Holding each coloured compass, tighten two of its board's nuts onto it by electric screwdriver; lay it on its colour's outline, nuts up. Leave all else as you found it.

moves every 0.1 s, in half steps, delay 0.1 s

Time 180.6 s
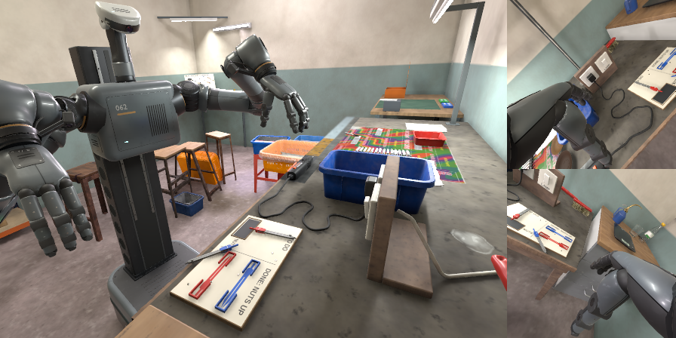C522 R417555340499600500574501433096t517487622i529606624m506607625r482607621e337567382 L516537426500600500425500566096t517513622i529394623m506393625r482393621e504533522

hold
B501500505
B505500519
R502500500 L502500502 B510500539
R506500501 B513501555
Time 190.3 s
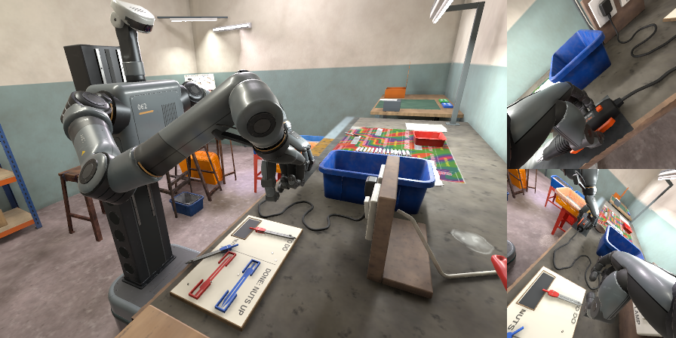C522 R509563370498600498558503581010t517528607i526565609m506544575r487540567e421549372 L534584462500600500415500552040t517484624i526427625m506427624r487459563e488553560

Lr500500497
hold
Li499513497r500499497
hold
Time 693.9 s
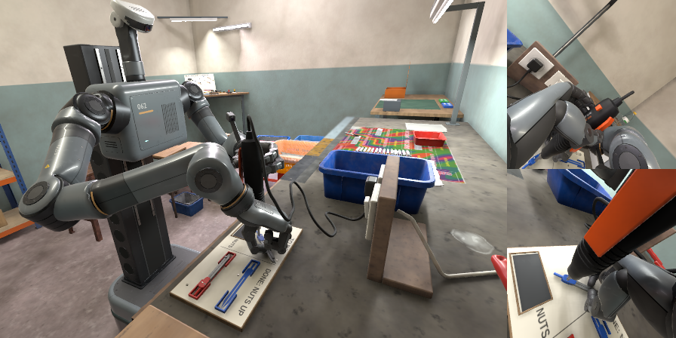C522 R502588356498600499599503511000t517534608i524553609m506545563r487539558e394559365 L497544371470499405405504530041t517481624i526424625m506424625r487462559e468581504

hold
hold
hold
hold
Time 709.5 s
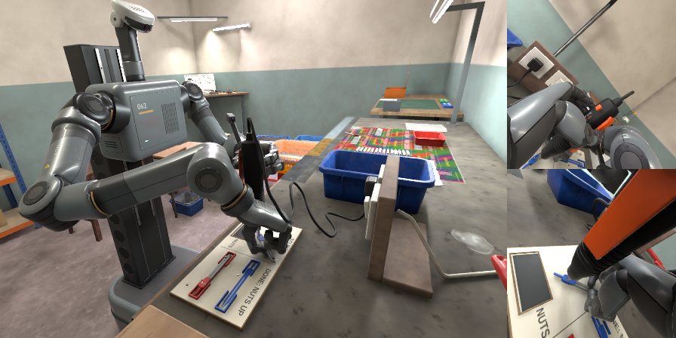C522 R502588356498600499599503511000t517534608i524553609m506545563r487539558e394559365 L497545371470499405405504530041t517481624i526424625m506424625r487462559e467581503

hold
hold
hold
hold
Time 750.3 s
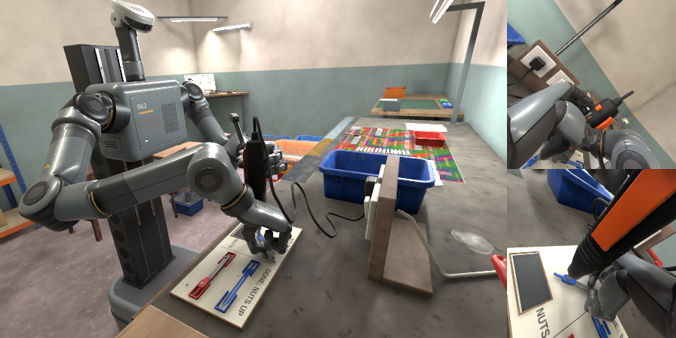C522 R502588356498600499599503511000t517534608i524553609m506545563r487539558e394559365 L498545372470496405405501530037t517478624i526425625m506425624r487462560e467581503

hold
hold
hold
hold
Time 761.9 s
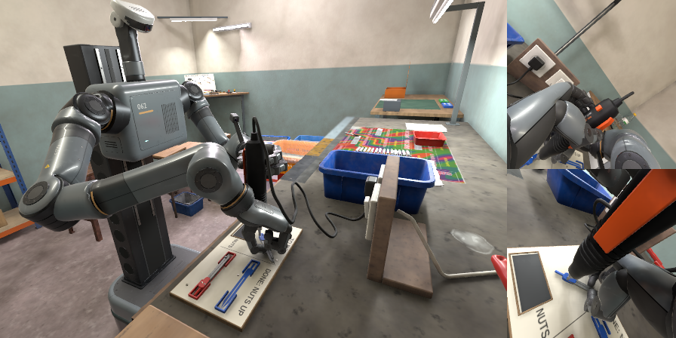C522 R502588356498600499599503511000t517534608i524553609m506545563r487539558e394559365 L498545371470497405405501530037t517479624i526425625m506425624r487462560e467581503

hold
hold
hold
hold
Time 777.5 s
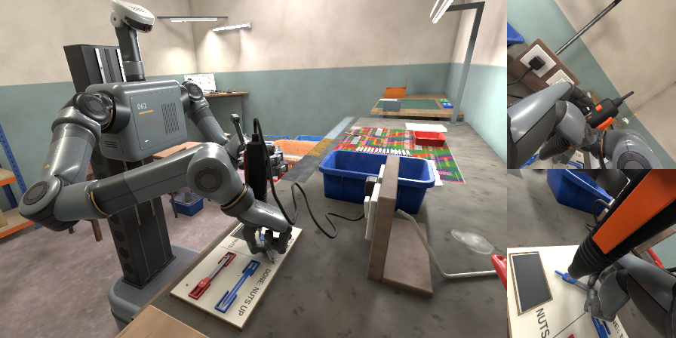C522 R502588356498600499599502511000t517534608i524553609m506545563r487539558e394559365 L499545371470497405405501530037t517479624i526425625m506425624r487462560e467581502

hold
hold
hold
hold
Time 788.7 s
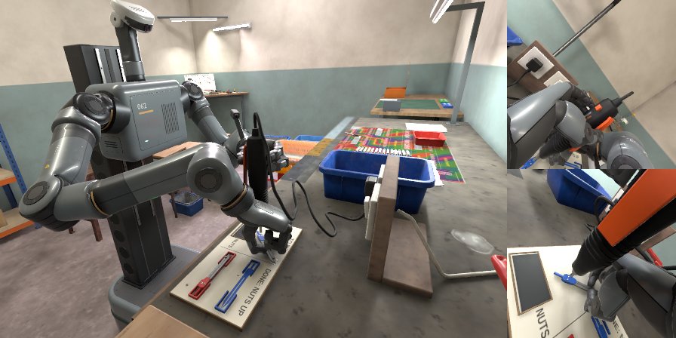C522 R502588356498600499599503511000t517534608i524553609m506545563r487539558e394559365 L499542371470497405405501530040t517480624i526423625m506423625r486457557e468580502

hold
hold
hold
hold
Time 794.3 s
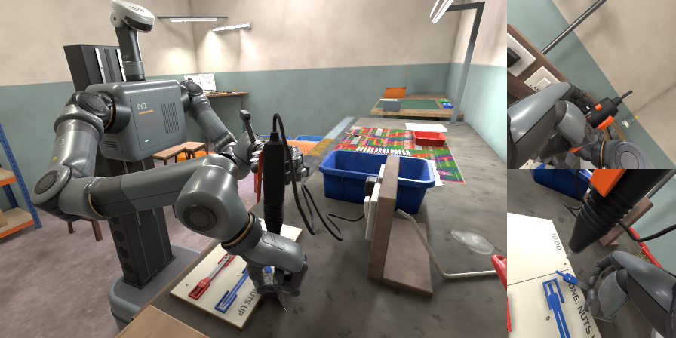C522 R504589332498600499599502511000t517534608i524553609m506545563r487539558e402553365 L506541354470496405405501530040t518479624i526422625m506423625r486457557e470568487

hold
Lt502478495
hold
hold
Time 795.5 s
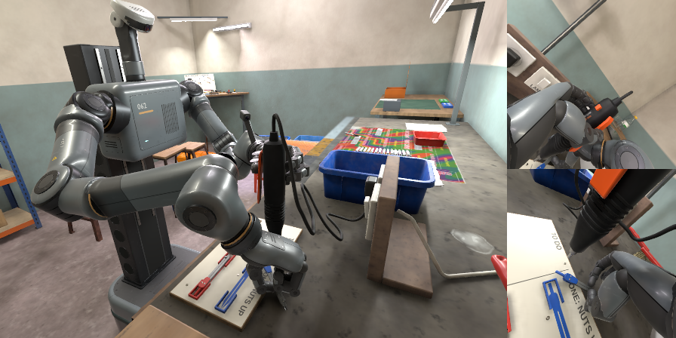C522 R504589332498600499599502511000t517534608i524553609m506545563r487539558e402553365 L506541354470496405405501530040t517479624i526423625m506423625r486457557e470568487

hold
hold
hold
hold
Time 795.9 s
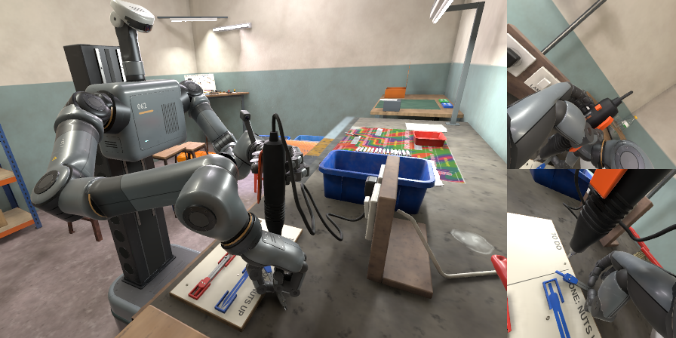C522 R504589332498600499599502511000t517534608i524553609m506545563r487539558e402553365 L506541354470496405405501530040t517479624i526423625m506423625r486457557e470568487

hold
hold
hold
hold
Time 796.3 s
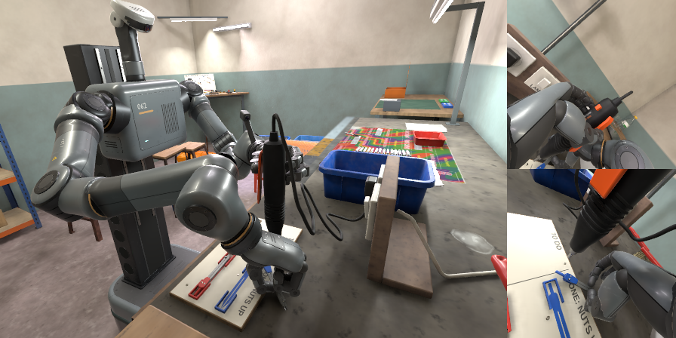C522 R504589332498600499599502511000t517534608i524553609m506545563r487539558e402553365 L506541354470496405405501530040t517479624i526423625m506423625r486457557e470568487

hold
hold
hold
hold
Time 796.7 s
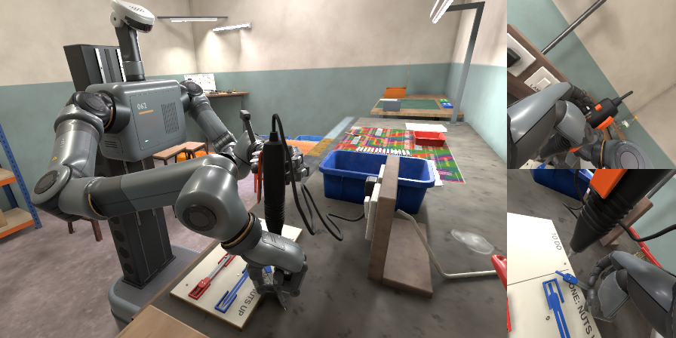C522 R504589332498600499599502511000t517534608i524553609m506545563r487539558e402553365 L506541354470496405405501530040t517479624i526423625m506423625r486457557e470568487

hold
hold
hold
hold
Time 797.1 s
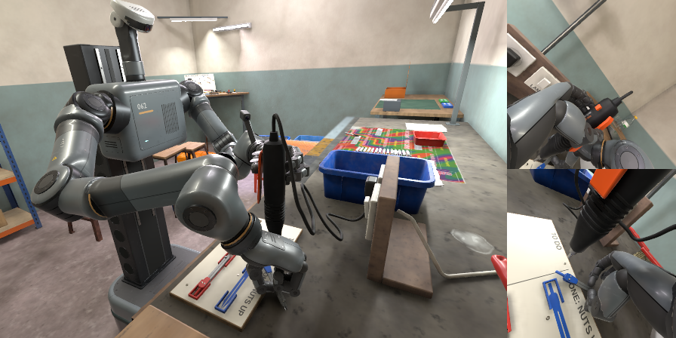C522 R504589332498600499599502511000t517534608i524553609m506545563r487539558e402553365 L506541354470496405405501530040t517479624i526423625m506423625r486457557e470568487

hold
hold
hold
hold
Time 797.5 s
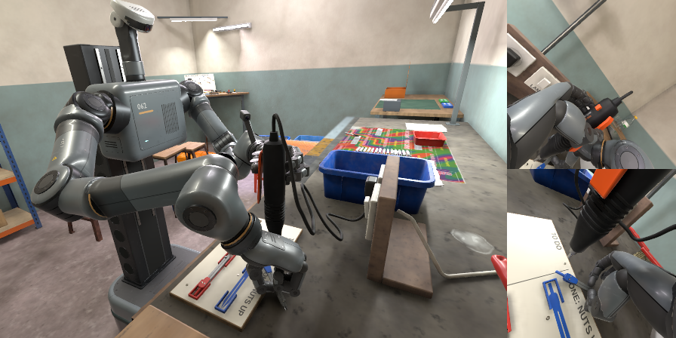C522 R504589332498600499599502511000t517534608i524553609m506545563r487539558e402553365 L506541354470496405405501530040t517479624i526423625m506423625r486457557e470568487

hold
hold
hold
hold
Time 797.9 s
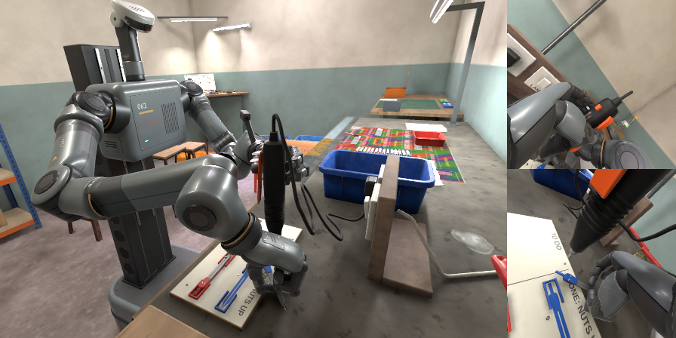C522 R504589332498600499599502511000t517534608i524553609m506545563r487539558e402553365 L506541354470496405405501530040t517479624i526423625m506423625r486457557e470568487

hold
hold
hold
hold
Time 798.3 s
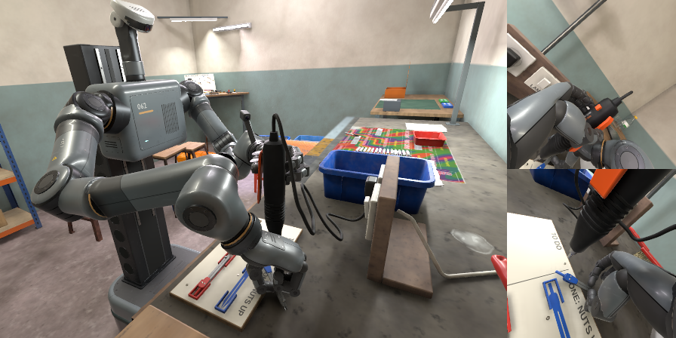C522 R504589332498600499599502511000t517534608i524553609m506545563r487539558e402553365 L506541354470496405405501530040t517479624i526423625m506423625r486457557e470568487

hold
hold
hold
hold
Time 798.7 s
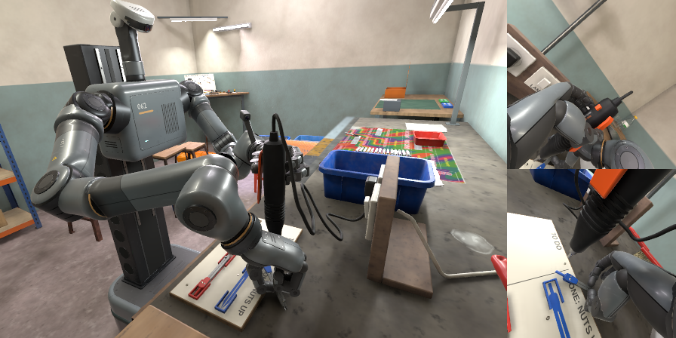C522 R504589332498600499599502511000t517534608i524553609m506545563r487539558e402553365 L506541354470496405405501530040t517479624i526423625m506423625r486457557e470568487

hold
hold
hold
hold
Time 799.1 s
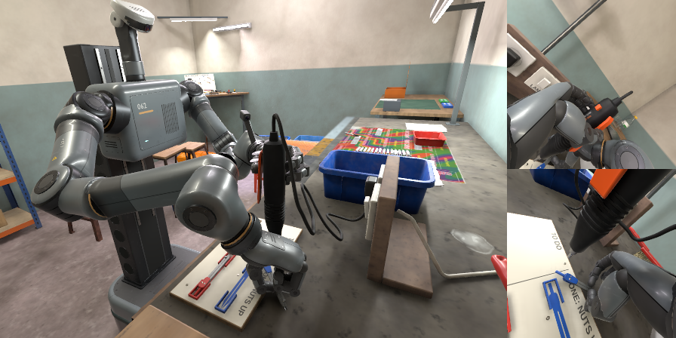C522 R504589332498600499599502511000t517534608i524553609m506545563r487539558e402553365 L506541354470496405405501530040t517479624i526423625m506423625r486457557e470568487

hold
L500506502
L500514502
L500516502e494506501
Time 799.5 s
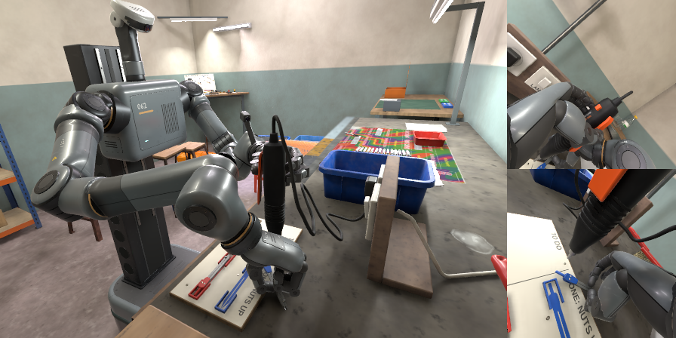C522 R504589332498600499599502511000t517534608i524553609m506545563r487539558e402553365 L506542354470497405405501530040t517479624i526423625m506423625r486457557e469569487

L498510502e498502502
L498504502e500500502
hold
hold
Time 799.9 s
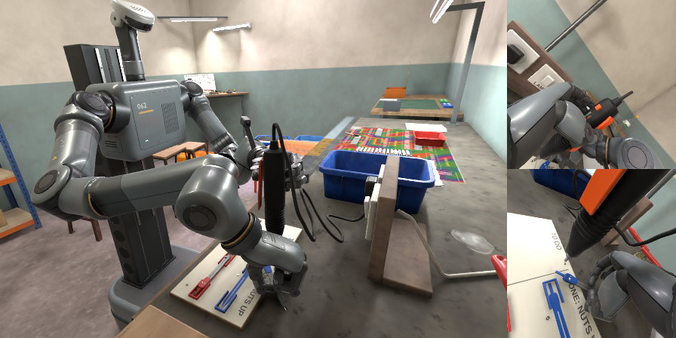C522 R504589332498600499599502511000t517534608i524553609m506545563r487539558e402553365 L506544354470497405405501530040t517479624i526423625m506423625r486457557e469570487

hold
hold
hold
Lt502481496i499509499m500509498r500502500
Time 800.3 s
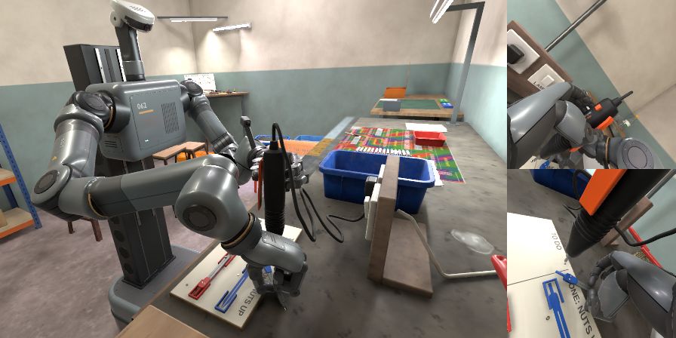C522 R504589332498600499599502511000t517534608i524553609m506545563r487539558e402553365 L506544354470496405405501530040t517479624i526423625m506423625r486457557e469570487

hold
Lr500502501
Lr500502501
hold
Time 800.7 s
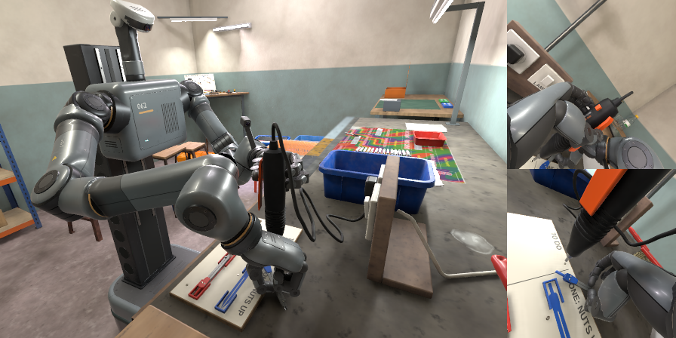C522 R504589332498600499599502511000t517534608i524553609m506545563r487539558e402553365 L506544354470496405405501530040t517479624i526422625m506423625r487460557e469570487

Lr500502501
hold
hold
hold
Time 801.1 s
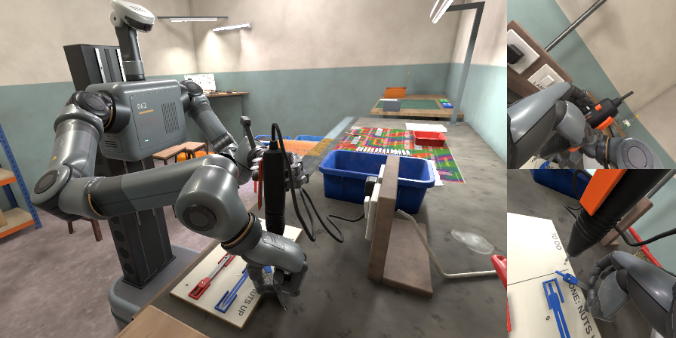C522 R504589332498600499599502511000t517534608i524553609m506545563r487539558e402553365 L506544354470496405405501530040t517479624i526422625m506423625r487461558e469570487

hold
hold
hold
hold
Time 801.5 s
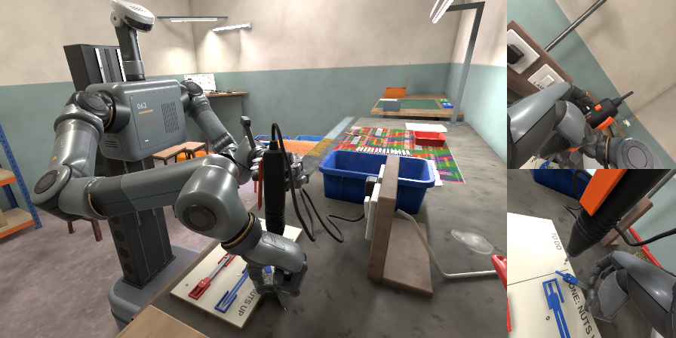C522 R504589332498600499599502511000t517534608i524553609m506545563r487539558e402553365 L506544354470496405405501530040t517479624i526422625m506423625r487461558e469570487

hold
hold
hold
hold
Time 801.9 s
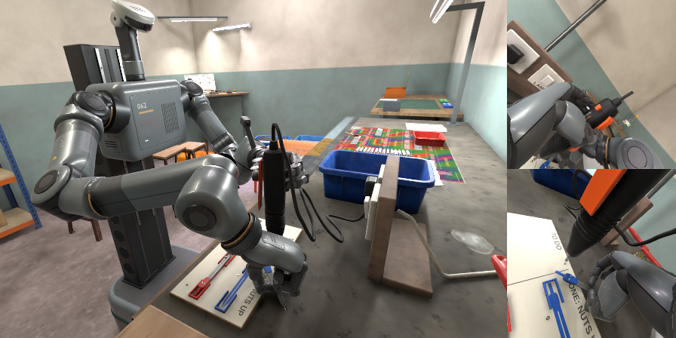C522 R504589332498600499599502511000t517534608i524553609m506545563r487539558e402553365 L506544354470496405405501530040t517479624i526422625m506423625r487461558e469570487

hold
L500500500
L500504498e498500498
L500506498e500500498
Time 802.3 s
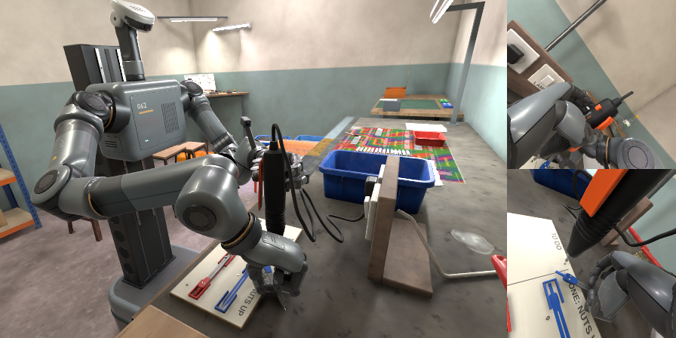C522 R504589332498600499599502511000t517534608i524553609m506545563r487539558e402553365 L506545354470496405405501530040t517479624i526422625m506423625r487461558e469570487

L498504498e500500498
hold
hold
hold
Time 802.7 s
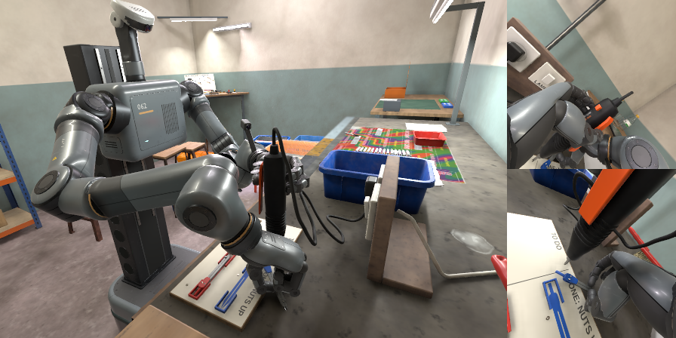C522 R504589332498600499599502511000t517534608i524553609m506545563r487539558e402553365 L506546353470497405405501530040t517479624i526422625m506423625r487461558e469570487

hold
hold
hold
hold
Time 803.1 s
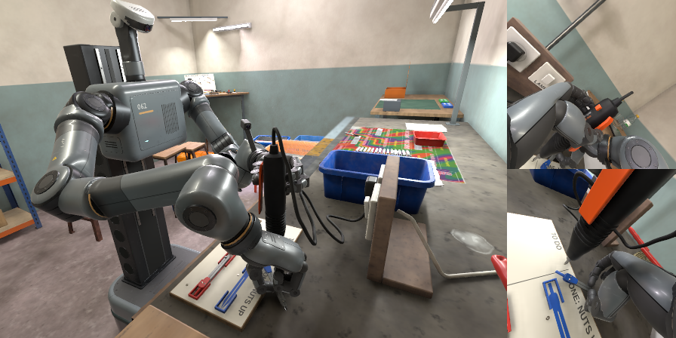C522 R504589332498600499599502511000t517534608i524553609m506545563r487539558e402553365 L506546353470496405405501530040t517479624i526422625m506423625r487461558e469570487

hold
hold
L500498502
L500498504e506498505
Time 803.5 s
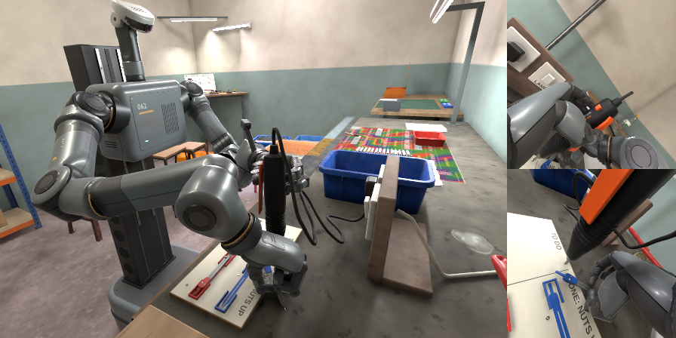C522 R504589332498600499599502511000t517534608i524553609m506545563r487539558e402553365 L506546353470496405405501530040t517479624i526422625m506423625r487461558e469570487

Le508498505
hold
L498498502
hold
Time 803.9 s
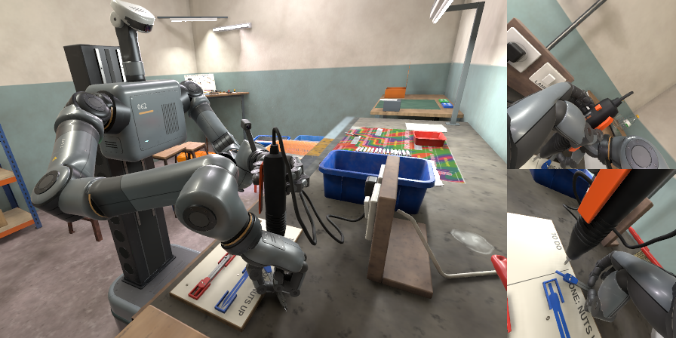C522 R504589332498600499599502511000t517534608i524553609m506545563r487539558e402553365 L506546354470496405405501530040t516479624i526422625m506423625r487461558e470569488

hold
hold
hold
hold
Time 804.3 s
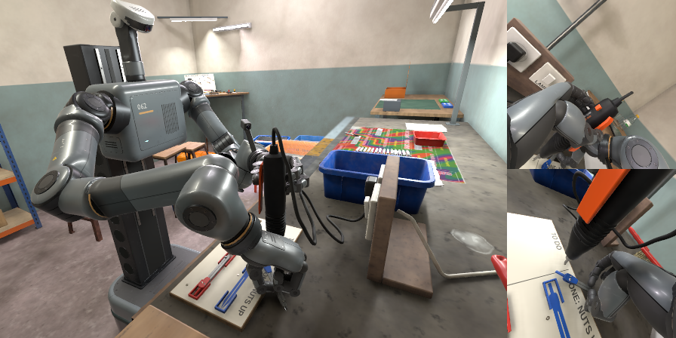C522 R504589332498600499599502511000t517534608i524553609m506545563r487539558e402553365 L506546354470496405405501530040t516479624i526422625m506423625r487461558e470570488

hold
hold
hold
hold
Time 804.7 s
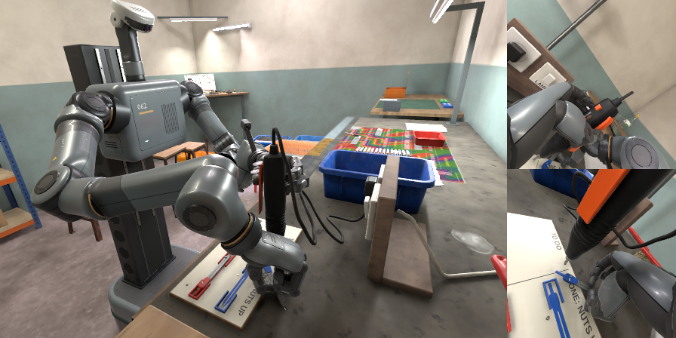C522 R504589332498600499599502511000t517534608i524553609m506545563r487539558e402553365 L506546354470496405405501530040t516479624i526422625m506423625r487461558e470570488

hold
Le504496500
L500498500
L500500500e502496498
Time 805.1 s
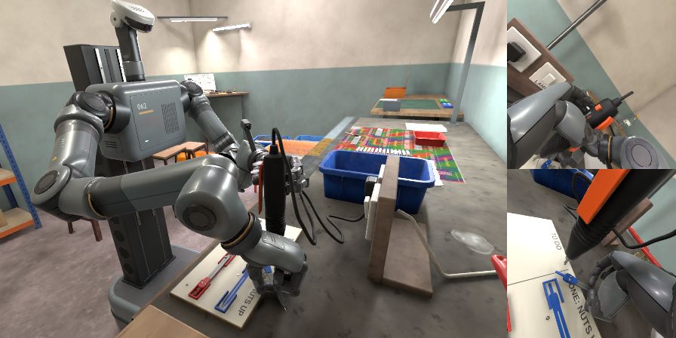C522 R504589332498600499599502511000t517534608i524553609m506545563r487539558e402553365 L506546354470497405405501530040t516479624i526422625m506423625r487461558e470569488

L498500500e502498500
L500502500e502500500
L500502500e502500500
L500502502e502500500
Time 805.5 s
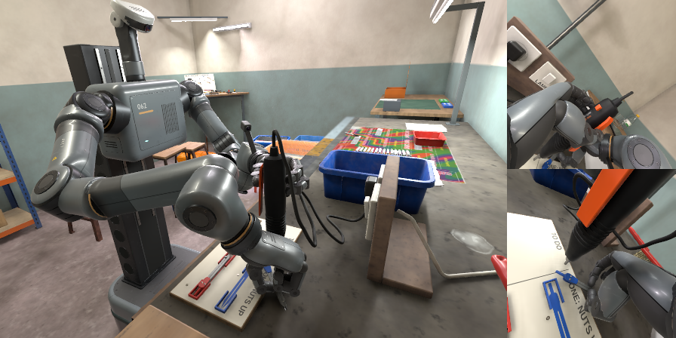C522 R504589332498600499599502511000t517534608i524553609m506545563r487539558e402553365 L506547353470496405405501530040t516479624i526422625m506423625r487461558e471569488

L498502502e500500502
L500504502
L500496500
L500496500
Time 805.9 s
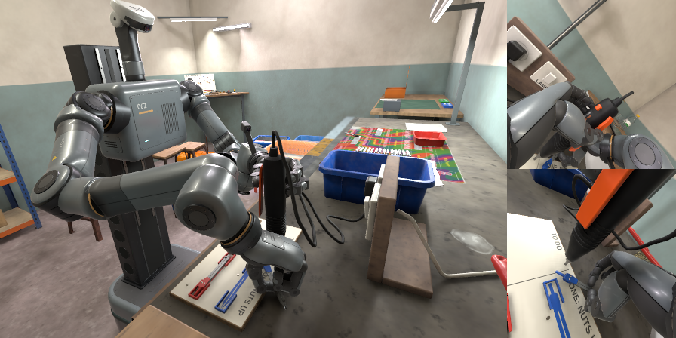C522 R504588332498600499599502511000t517534608i524553609m506545563r487539558e402553365 L506547354470496405405501530041t517479624i526422625m506423625r487461558e471569488

hold
hold
hold
hold
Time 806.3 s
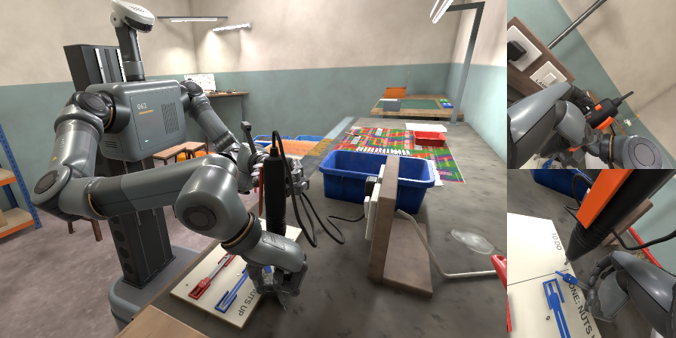C522 R504589332498600499599502511000t517534608i524553609m506545563r487539558e402553365 L506547354470496405405501530041t517479624i526422625m506423625r487461558e471569488

hold
hold
L498492500
L498484500
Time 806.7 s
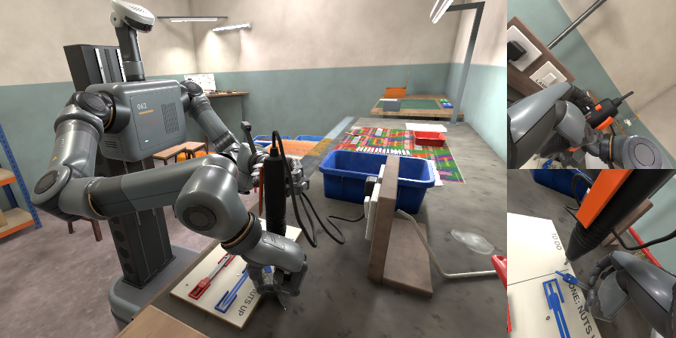C522 R504589332498600499599502511000t517534608i524553609m506545563r487539558e402553365 L506547353470497405405501530040t516479624i526422625m506423625r487461558e471568488

L498482502
L500484502
hold
hold
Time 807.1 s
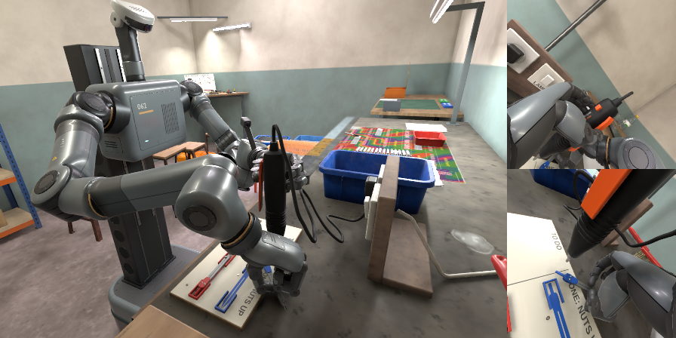C522 R504589332498600499599502511000t517534608i524553609m506545563r487539558e402553365 L506544353470496405405501530040t516479624i526422625m506423625r487461558e473567488

hold
hold
hold
hold
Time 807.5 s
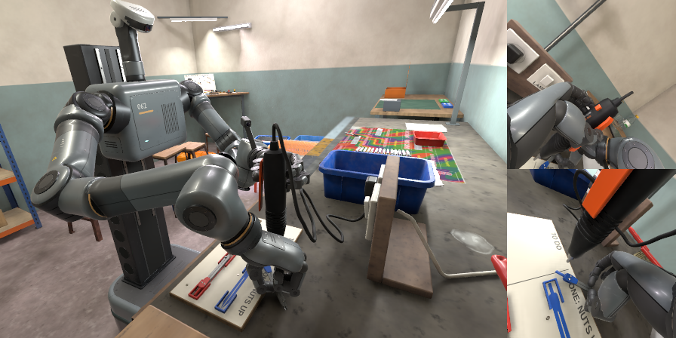C522 R504589332498600499599502511000t517534608i524553609m506545563r487539558e402553365 L506544353470496405405501530040t516479624i526422625m506423625r487461558e473567488

hold
hold
hold
hold
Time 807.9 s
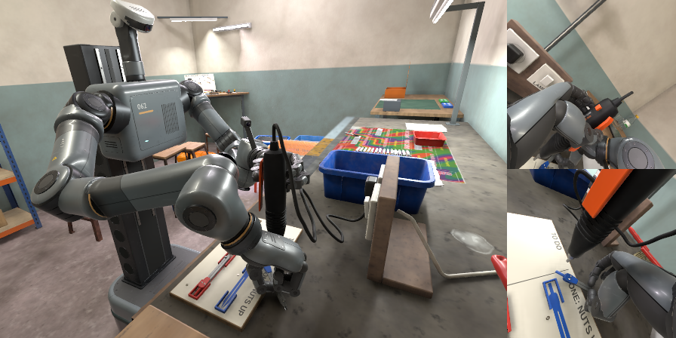C522 R504589332498600499599502511000t517534608i524553609m506545563r487539558e402553365 L506544353470496405405501530040t516479624i526422625m506423625r487461558e473567488

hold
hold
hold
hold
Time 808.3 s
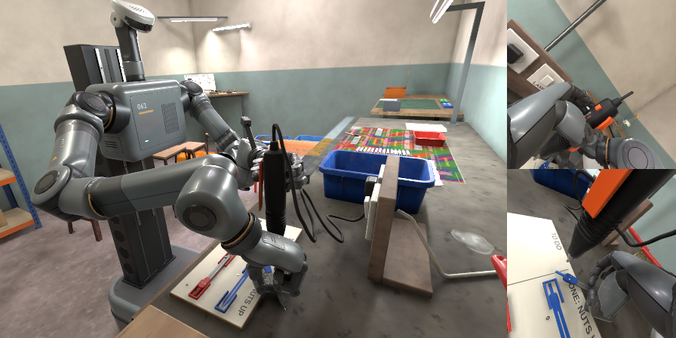C522 R504589332498600499599502511000t517534608i524553609m506545563r487539558e402553365 L506544353470496405405501530040t516479624i526422625m506423625r487461558e473567488

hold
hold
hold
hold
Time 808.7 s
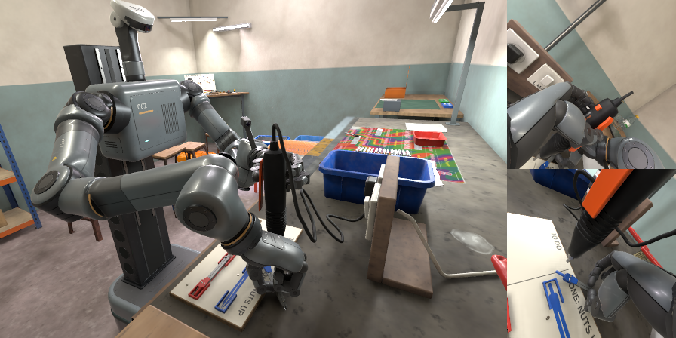C522 R504589332498600499599502511000t517534608i524553609m506545563r487539558e402553365 L506544353470496405405501530040t516479624i526422625m506423625r487461558e473567488

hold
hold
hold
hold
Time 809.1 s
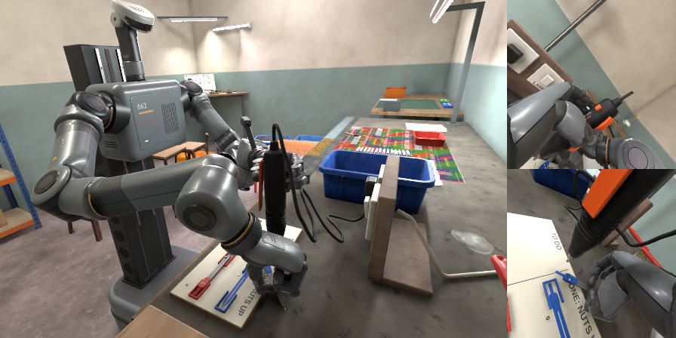C522 R504589332498600499599502511000t517534608i524553609m506545563r487539558e402553365 L506544353470496405405501530040t516479624i526422625m506423625r487461558e473567488

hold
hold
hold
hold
